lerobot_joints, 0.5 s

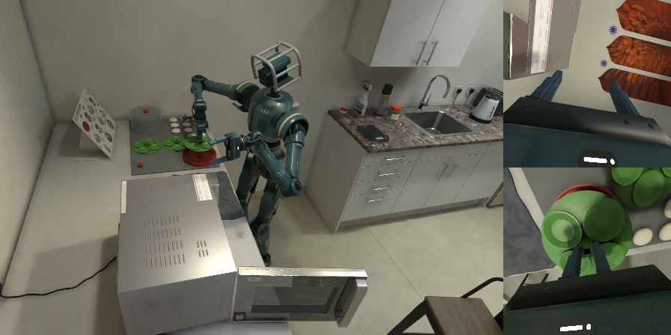R joints 91 59 -93 127 89 -88 85, 356 -211 1039, -1 0 -100, -29 -96 0, 23. L joints 42 44 -12 125 23 -70 122, 560 291 1309, 100 -2 -9, 9 -2 100, 88. Torso joints 483. Base. Camera 1120 1242 2056, -51 -63 -59, -82 56 11
{"right_j1.pos": 90.8, "right_j2.pos": 58.6, "right_j3.pos": -93.1, "right_j4.pos": 127.0, "right_j5.pos": 89.4, "right_j6.pos": -87.8, "right_j7.pos": 85.1, "right_grip.pos": 21, "left_j1.pos": 42.2, "left_j2.pos": 44.2, "left_j3.pos": -12.3, "left_j4.pos": 125.0, "left_j5.pos": 23.0, "left_j6.pos": -70.2, "left_j7.pos": 122.3, "left_grip.pos": 80, "t1.pos": 482.6, "forward.pos": 0.0, "left.pos": 0.0, "turn_left.pos": 0.0}

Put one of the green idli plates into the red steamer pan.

{"right_j1.pos": 84.3, "right_j2.pos": 57.7, "right_j3.pos": -97.8, "right_j4.pos": 125.3, "right_j5.pos": 80.8, "right_j6.pos": -81.6, "right_j7.pos": 85.0, "right_grip.pos": 9, "left_j1.pos": 41.5, "left_j2.pos": 44.2, "left_j3.pos": -12.2, "left_j4.pos": 125.1, "left_j5.pos": 22.7, "left_j6.pos": -69.8, "left_j7.pos": 122.4, "left_grip.pos": 80, "t1.pos": 485.7, "forward.pos": 0.1, "left.pos": 0.2, "turn_left.pos": 0.0}
